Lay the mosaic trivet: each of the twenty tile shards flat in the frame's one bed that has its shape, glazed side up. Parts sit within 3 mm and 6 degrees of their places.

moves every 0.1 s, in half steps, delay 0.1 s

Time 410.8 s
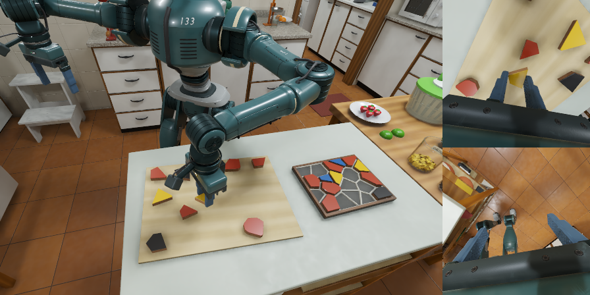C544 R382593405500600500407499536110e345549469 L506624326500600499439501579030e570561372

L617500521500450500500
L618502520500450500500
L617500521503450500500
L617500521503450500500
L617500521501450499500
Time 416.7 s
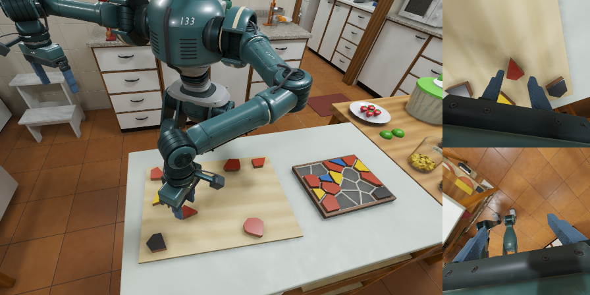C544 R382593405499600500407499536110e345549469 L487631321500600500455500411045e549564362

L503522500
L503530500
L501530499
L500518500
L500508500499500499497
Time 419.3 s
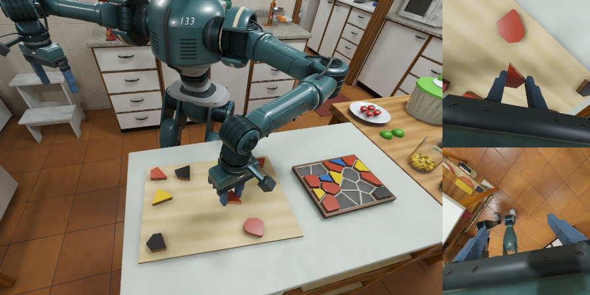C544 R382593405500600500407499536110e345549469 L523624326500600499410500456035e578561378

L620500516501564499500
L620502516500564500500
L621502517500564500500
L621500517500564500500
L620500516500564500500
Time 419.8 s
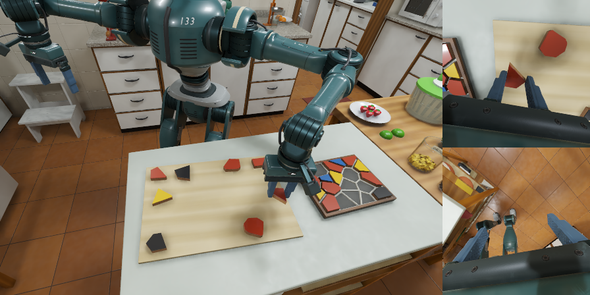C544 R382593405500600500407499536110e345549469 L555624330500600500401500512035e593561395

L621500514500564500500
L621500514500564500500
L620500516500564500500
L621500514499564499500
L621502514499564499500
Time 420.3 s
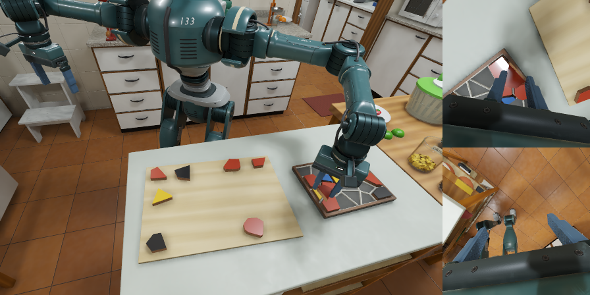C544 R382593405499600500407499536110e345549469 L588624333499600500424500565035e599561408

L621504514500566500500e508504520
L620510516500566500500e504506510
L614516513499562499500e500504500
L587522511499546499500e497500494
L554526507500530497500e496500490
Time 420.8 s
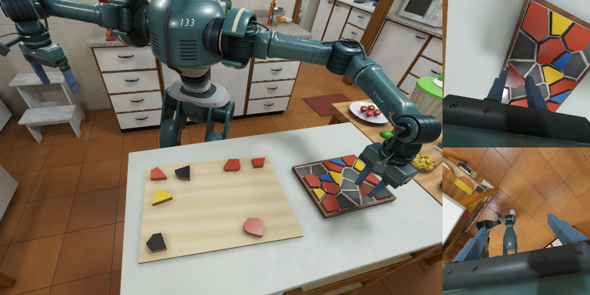C544 R382593405499600500407499536110e345549469 L617627337499600500468500595035e600561410

L524518502500516497500e496500490
Le499500496
L500502500500500500500
L500500500
hold
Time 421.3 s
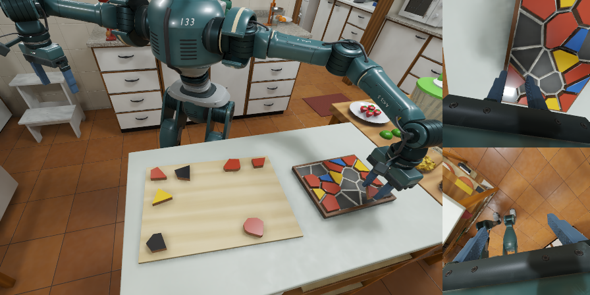C544 R382593405499600500407499536110e345549469 L620630338500600500474500597035e600561409

L500500500
L499508501
L497516503
L499520501499500501500
L500520500
L500520500
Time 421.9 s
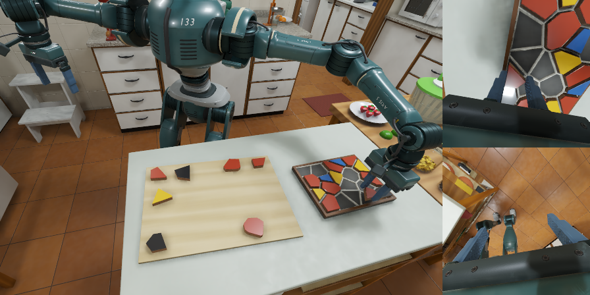C544 R382593405499600500407499536110e345549469 L620633338500600500474500597035e600562409

L499516499
L500508500
L500504500500500500506
hold
hold
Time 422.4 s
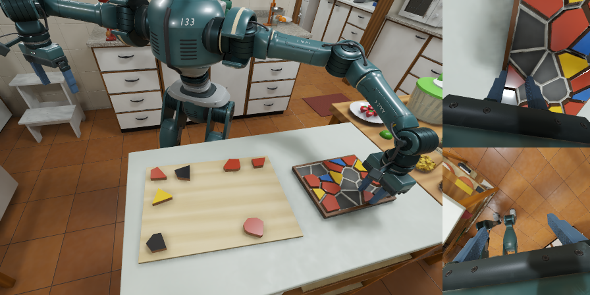C544 R382593405499600500407499536110e345549469 L620636338499600499474500597037e599562408

hold
L500498500
L500488500
L497476500
L489470497
L475468494500496500519
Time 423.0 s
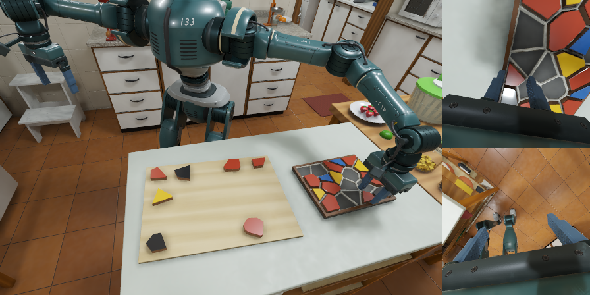C544 R382593405499600500407499536110e345549469 L620633338499600499474500597041e600561409

L447470487501492499500
L421476481501488499500
L397486473500484500500
L385494469500482500500
L379498469500480500500
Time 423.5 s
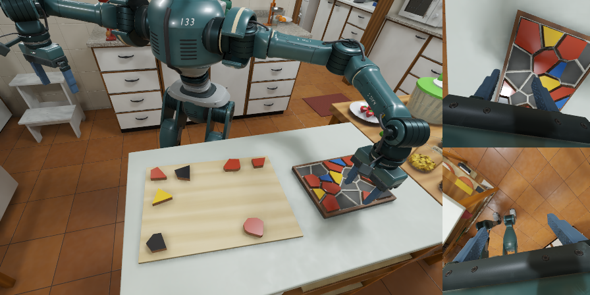C544 R382593405499600500407499536110e345549469 L604627334500600499466501594060e600561409

L378500467500480500500
L376500469501480501500
L376500469501480501500
L376500469500480500500
L379500469500480500500e461504438
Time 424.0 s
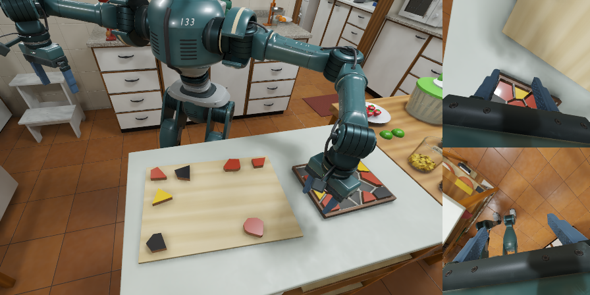C544 R382593405499600500407499536110e345549469 L568626324500600500448500585060e592564394

L379500469500482500500e452500435
L378498467500482500500
L378500467500480500500
L378500467501480501500
L378500467500480503500
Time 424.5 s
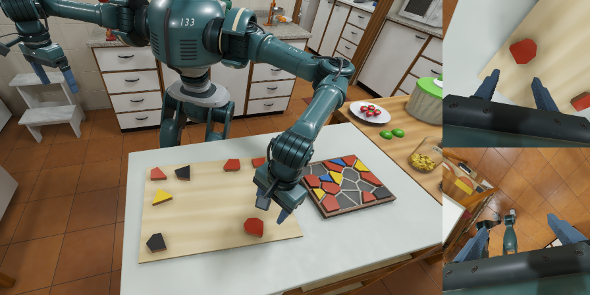C544 R382593405499600500407499536110e345549469 L535626316501600500434500575060e576565376

L379500469499482501500
L379500469500482500500
L378500467500480500500
L376500466500480500500
L378502467497482500500
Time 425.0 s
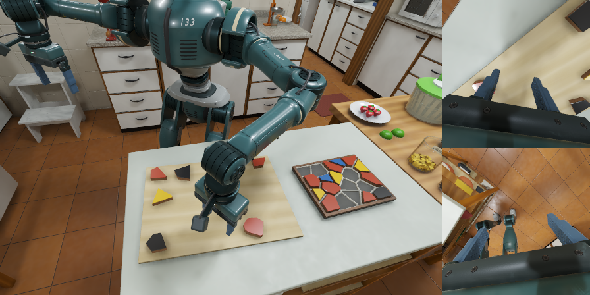C544 R382593405499600500407499536110e345549469 L505626309500600501423500563060e556566365

L378508467497482500500
L383512467500482500500
L410518475500486500500
L445520486497492500500
L478514494497496500500
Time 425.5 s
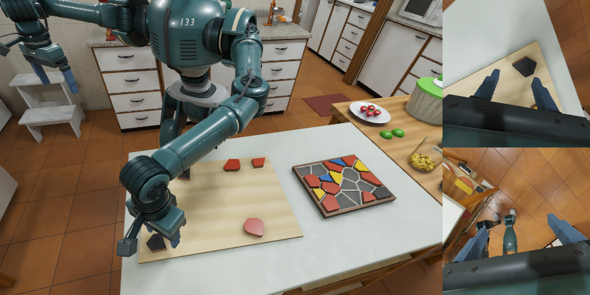C544 R382593405499600500407499536110e345549469 L475629301500600501413500550060e523568359

L494506497
hold
hold
L501510499
L503522500499500501500
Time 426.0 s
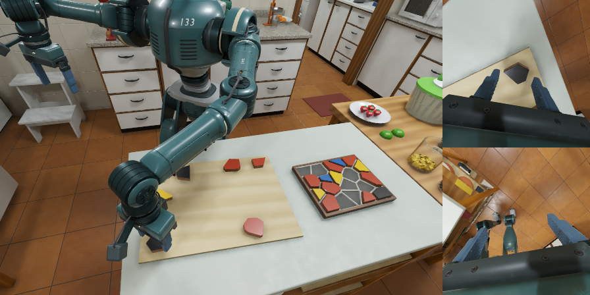C544 R382593405499600500407499536110e345549469 L472631301500600500413500549060e518569360

L501528501
L501526501
L500518500
L500508500500500500497
hold
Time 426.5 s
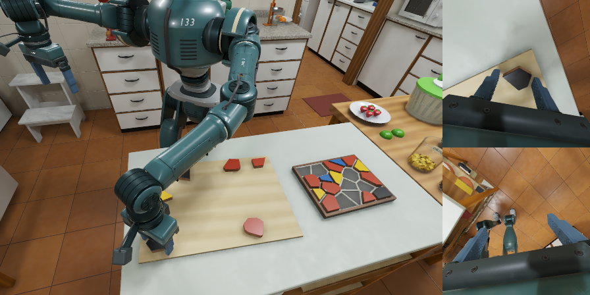C544 R382593405499600500407499536110e345549469 L472636301500600499413500549060e519572360

L500500500500500500497
hold
L500500500500500500497
hold
L500498500500500500497
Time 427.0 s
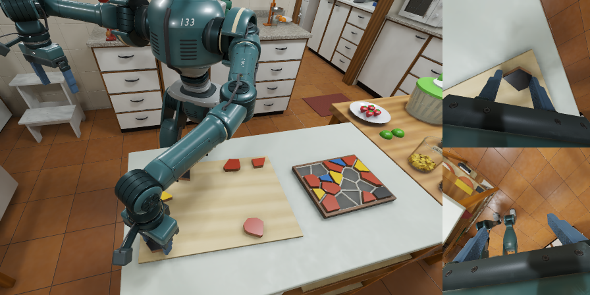C544 R382593405499600500407499536110e345549469 L472637301500600499413500549051e519572360

hold
L500500500500500500497
L500500500
L500498500
L500486500
L501474501
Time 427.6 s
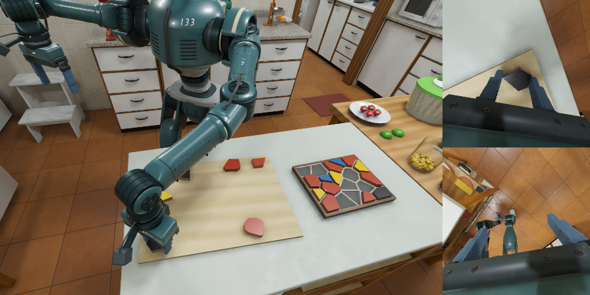C544 R382593405499600500407499536110e345549469 L472636301500600499413500549049e519572360

L511460503500498500500
L528454509
L556456518500496500500
L581464525500494500500
L607478534500492500500e624480514
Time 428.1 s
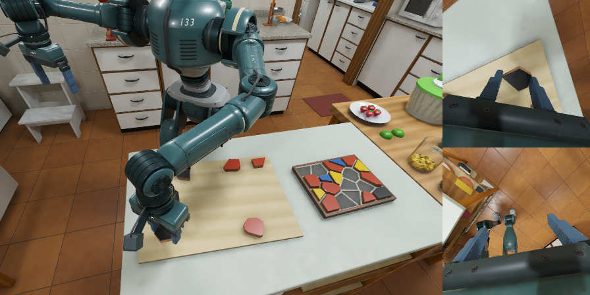C544 R382593405500600500407499536110e345549469 L483625304500600499411500546049e535566360

L621490537500490500500
L629498540503490500500
L631500541503490500500
L628502541503490500500
L628502541501490499500
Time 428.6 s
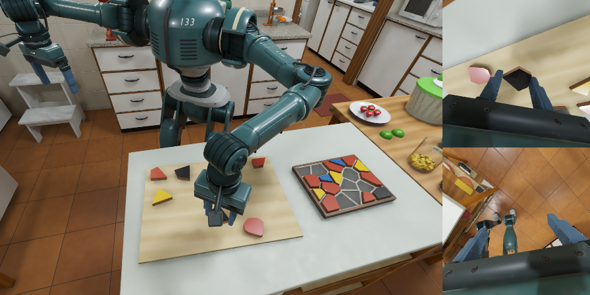C544 R382593405500600500407499536110e345549469 L516624314500600499407500538049e568564370

L628502541501490499500
L628500541501490501500
L628500539501490501500
L628500539501492499500
L626500540501492499500
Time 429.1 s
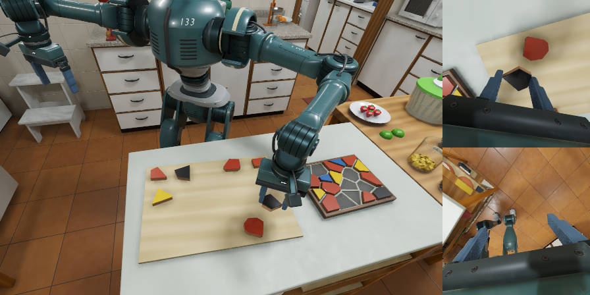C544 R382593405500600500407499536110e345549469 L550624324500600499404500530049e589563390

L625500538500490500500
L628500539500490500500
L626502540501490499500
L626500540501490499500
L625500538500490500500
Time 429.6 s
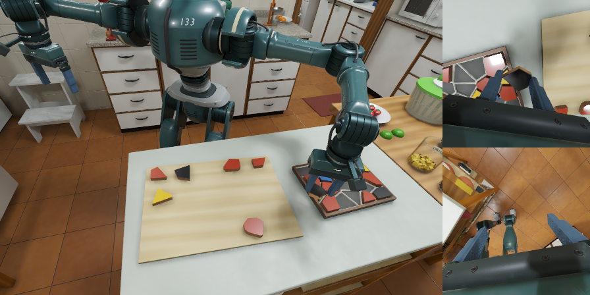C544 R382593405499600500407499536110e345549469 L584624334500600500402500521049e599561409

L626502537500490500500
L626504537500490500500e513500540
L628508539500490500500e511502531
L621514537500492500500e507504519
L590522528501494499500
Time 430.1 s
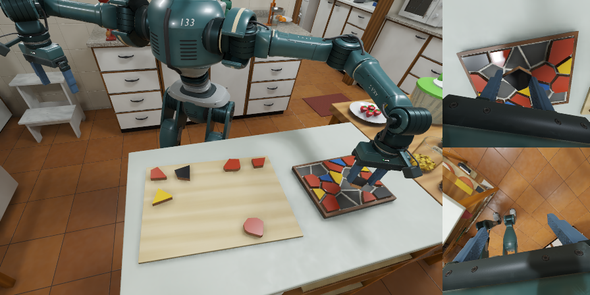C544 R382593405499600500407499536110e345549469 L618626344499600500401499512049e602560418

L556524518501496499500
L525516506
L510506502499498499500
L500500500
hold
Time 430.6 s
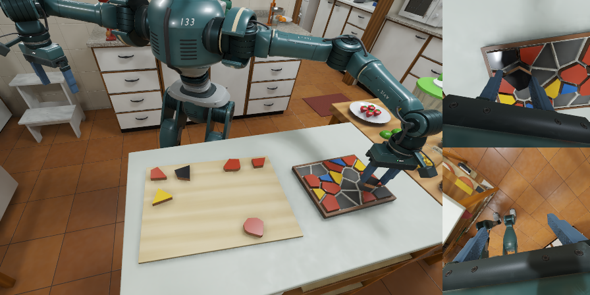C544 R382593405499600500407499536110e345549469 L626629347500600500400500510049e602560418

L497500500
L499508499500502497500
L499514499
L500518500
L500518500
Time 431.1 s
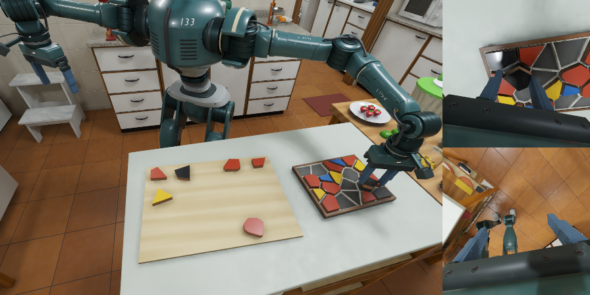C544 R382593405499600500407499536110e345549469 L625631347501600500401501511049e602560418

L500514500
L499512499
hold
L500502500500500500506
hold
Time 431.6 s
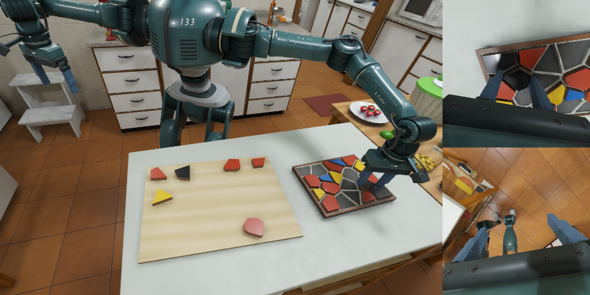C544 R382593405499600500407499536110e345549469 L625634347501600500401501511051e602561417

hold
hold
hold
L500490500
L499478501
L487472504499502499500
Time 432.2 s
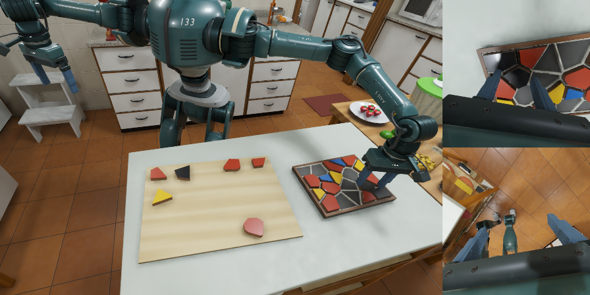C544 R382593405499600500407499536110e345549469 L625632347501600500401501511055e602560418

L472474508
L446478516500504500500
L422482522501506501500
L397488529501508501500e506496538
L382494532501508501500e505502534
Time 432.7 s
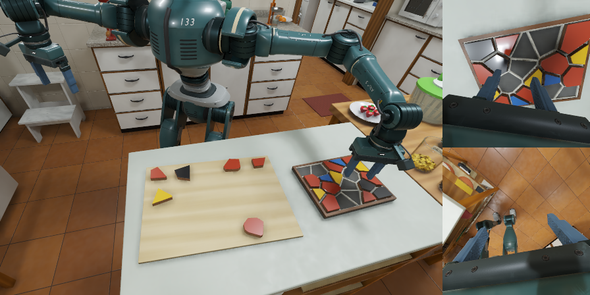C544 R382593405499600500407499536110e345549469 L609626351501600499401501515055e604559426

L376498535501508501500e504500530
L373500535501508501500e501496516
L373502535501510501500e500496503
L375502534501510501500e499500490
L375502534501508501500e498504477
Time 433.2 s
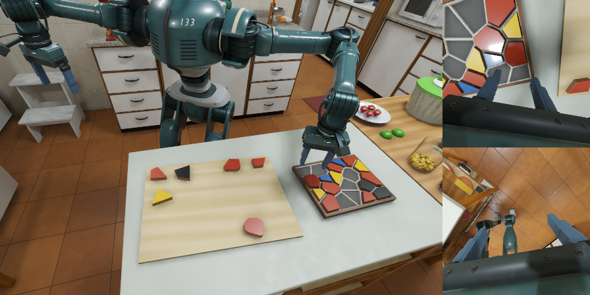C544 R382593405499600500407499536110e345549469 L576626360501600499403502523055e604558430

L376504535501508501500e498506469
L373508535501510501500e494510450
L380514534501508501500
L410518525501506501500
L446520516501504501500
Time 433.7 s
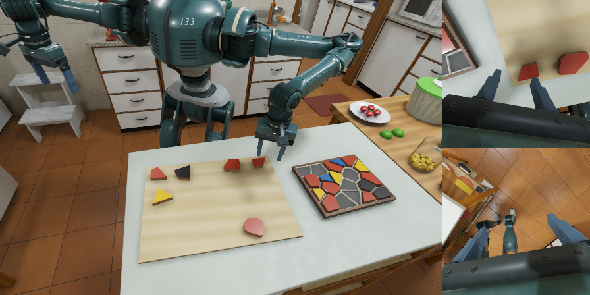C544 R382593405499600500407499536110e345549469 L547628369501600500405501530055e603560420

L473514506500502503500
hold
hold
hold
L500510500500502500500
L500520500
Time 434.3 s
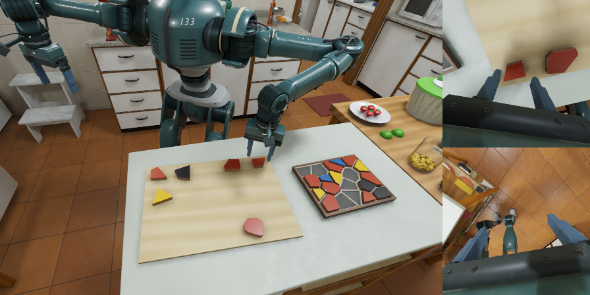C544 R382593405499600500407499536110e345549469 L542631370500600500405500531055e601560414

L500528500
L501528499
L501520499
hold
hold
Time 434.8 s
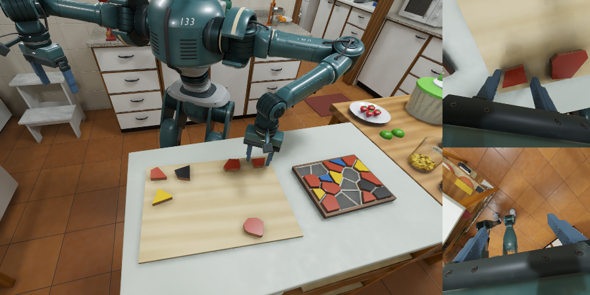C544 R382593405499600500407499536110e345549469 L542637370500600500405500532055e601561413

L499500501499500501497
hold
L500500500500500500497
hold
L500500500500500500497
